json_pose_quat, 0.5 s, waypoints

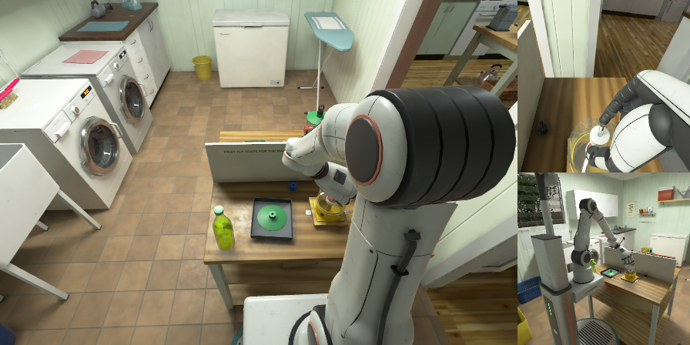R 526 -150 174, 39 -18 -90, -44 -90 -1, 24, tips 22 34 177, 22 99 178, 9 60 102, -14 59 91, -31 56 84. Base. Camera 20 153 827, 67 -3 -74, -4 -100 0
{"arm": {"position": [0.526, -0.150, 0.174], "rotation": [0.044, 0.950, -0.221, 0.218], "gripper": 0.024, "thumb": [0.022, 0.034, 0.177], "index": [0.022, 0.099, 0.178], "middle": [0.009, 0.060, 0.102], "ring": [-0.014, 0.059, 0.091], "little": [-0.031, 0.056, 0.084]}, "base": [0.000, 0.000, 0.000]}

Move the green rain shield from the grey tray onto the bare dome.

{"arm": {"position": [0.526, -0.148, 0.207], "gripper": 0.023, "thumb": [0.022, 0.035, 0.177], "middle": [0.009, 0.062, 0.106], "ring": [-0.014, 0.057, 0.094], "little": [-0.030, 0.056, 0.084]}}
